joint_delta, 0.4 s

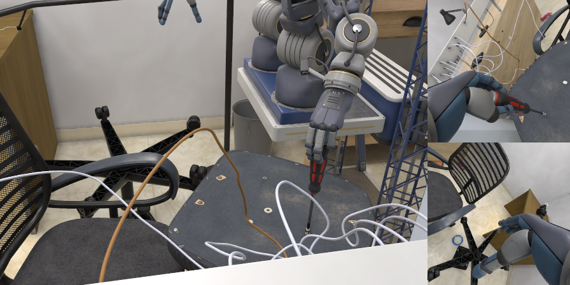R joints -18 -14 11 132 -29 32 50, 521 8 951, 0 0 -100, 100 0 0, 81, tips 13 -10 103, 18 89 104, 3 90 105, -11 90 102. L joints 33 21 -57 123 -97 -37 81, 338 581 857, 3 4 -100, -62 -78 -5, 21, tips 12 -20 104, 20 -52 104, 4 -54 105, -8 -36 47. Torso joints 360. Camera 651 1224 1289, -16 -84 -51, -98 18 1

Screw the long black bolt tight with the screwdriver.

R500500499500501500499500 L649572571384388217291485t500479493i499504499m500515493
